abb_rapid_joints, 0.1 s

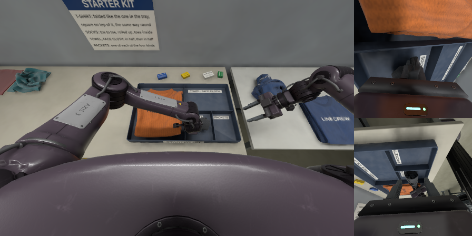R joints 30 79 -38 93 -79 26 7, 404 -361 190, -2 58 -81, -100 -3 0, 60. L joints 73 0 -115 88 -51 -42 80, 420 -104 46, 44 -15 -88, 90 0 45, 12. Torso joints 843. Base. Head 0 63. Camera 119 -4 713, 45 0 -89, 0 -100 0
T_ROB_R: MoveAbsJ [30.1,79.5,-37.9,92.7,-78.6,25.8,7.1], vmax, fine, tool0;
T_ROB_R: g_MoveTo 59.6;
T_ROB_L: MoveAbsJ [72.8,-0.3,-115.4,88.0,-51.1,-42.0,80.0], vmax, fine, tool0;
T_ROB_L: g_MoveTo 11.8;
Set_torso [842.9];
Set_base [0.0,0.0,0.0];
Set_head [-0.1,63.0];

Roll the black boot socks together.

T_ROB_R: MoveAbsJ [30.0,79.5,-37.9,92.6,-78.6,25.9,7.0], vmax, fine, tool0;
T_ROB_L: MoveAbsJ [72.1,-0.6,-116.1,86.9,-49.8,-41.8,78.9], vmax, fine, tool0;
T_ROB_L: g_MoveTo 9.3;
Set_base [0.0,0.1,0.0];
Set_head [0.0,63.0];
